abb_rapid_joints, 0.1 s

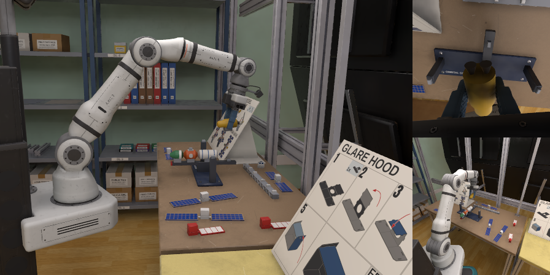R joints 17 31 72 3 91 1, 592 -155 189, -22 12 -97, -33 -94 -4, 34. Torso joints 357. Base. Camera -297 -1170 429, 60 77 -21, 79 -61 2
MoveAbsJ [17.3,31.1,71.6,2.7,91.4,1.1], vmax, fine, tool0;
g_MoveTo 34.5;
Set_torso [357.1];
Set_base [0.0,0.0,0.0];

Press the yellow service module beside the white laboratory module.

MoveAbsJ [18.9,33.2,71.8,2.6,91.0,9.4], vmax, fine, tool0;
g_MoveTo 0.8;
